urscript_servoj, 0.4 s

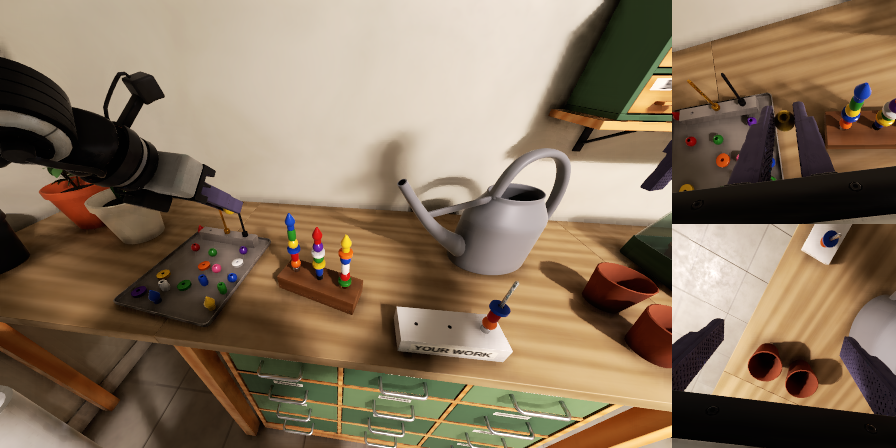R joints 155 55 -125 84 -58 115 -85, 392 -387 327, 0 0 -100, 94 34 0, 128. L joints 114 70 -88 127 -103 75 51, 504 251 229, 69 -12 -71, -18 -98 -1, 21. Torso joints 306. Base. Head 6 35. Camera 158 9 443, 81 9 -57, 10 -99 0
servoj([2.7050, 0.9514, -2.1808, 1.4607, -1.0120, 2.0031, -1.4807]) # right
rq_move(0) # right
servoj([1.9848, 1.2130, -1.5327, 2.2206, -1.7910, 1.3078, 0.8832]) # left
rq_move(213) # left
set_torso([0.306])
set_base([0.000, 0.000, 0.0000])
set_head([0.1045, 0.6110])

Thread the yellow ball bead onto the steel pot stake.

servoj([2.7052, 0.9531, -2.1811, 1.4630, -1.0120, 2.0018, -1.4797]) # right
servoj([2.0239, 0.9603, -1.4932, 2.2582, -1.7354, 1.3020, 1.0141]) # left
rq_move(255) # left
set_base([0.000, 0.000, 0.0003])
